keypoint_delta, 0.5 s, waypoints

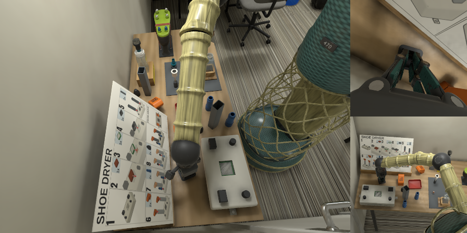R -4 723 169, 0 100 -1, -38 1 92, 13. Base. Camera 754, -6 86 50, 100 7 0

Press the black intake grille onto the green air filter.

R501484501496499510504499488 B500500500
